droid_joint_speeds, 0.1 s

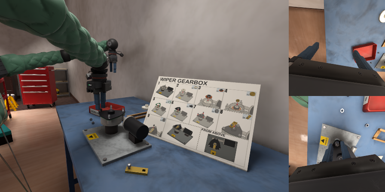R joints 125 55 -124 126 -76 76 114, 619 -250 986, 0 0 -100, 77 63 0, 24. L joints 106 48 -91 95 102 -100 48, 809 275 1123, 0 0 -100, 0 -100 0, 110. Torso joints 583. Camera 518 -903 1183, 44 87 -22, 90 -44 3

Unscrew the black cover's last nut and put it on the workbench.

[-0.03, 0.00, -0.01, 0.00, -0.03, -0.02, 0.00, 0.78, 0.00, 0.00, 0.00, 0.00, 0.00, 0.00, 0.00, 0.00, 0.000]
